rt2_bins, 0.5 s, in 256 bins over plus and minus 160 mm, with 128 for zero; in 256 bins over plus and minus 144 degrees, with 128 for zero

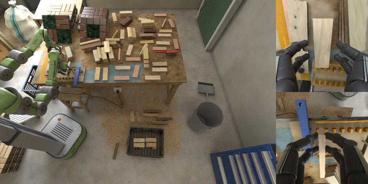R 531 9 876, 0 0 -100, -50 87 0, 9, tips 19 -13 146, 18 13 146, -18 12 147, -18 -13 146. L 679 282 866, 0 0 -100, 58 -81 0, 62, tips 18 39 147, 18 -39 147, -18 -39 146, -18 39 147. Base. Camera 127 -971 2091, 40 20 -89, 47 -88 2

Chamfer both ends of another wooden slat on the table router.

0 126 127 104 129 128 128 255 128 128 128 128 128 128 128 128 128 128 128 128 118 119 107 128 128 128 128 128 128 128 128 128 128 128 128 128 128 128 128 128 128 128
